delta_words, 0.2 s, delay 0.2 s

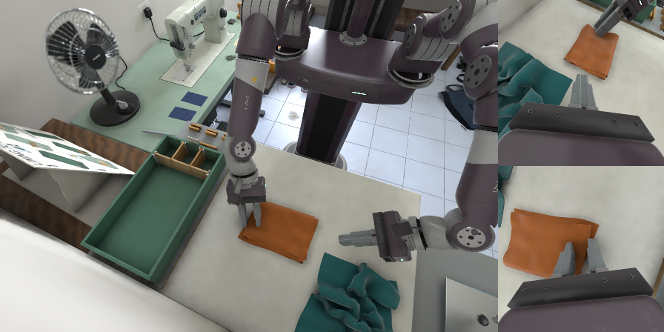R -19 638 237, 9 86 -50, -100 10 0, 27. L 205 589 167, -80 59 9, 10 0 99, 0. Base. Camera 657, -3 84 54, 100 4 0

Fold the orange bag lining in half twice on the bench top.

R right 6 down 3 tipright 1 close 6 L right 0 open 1 B500500500
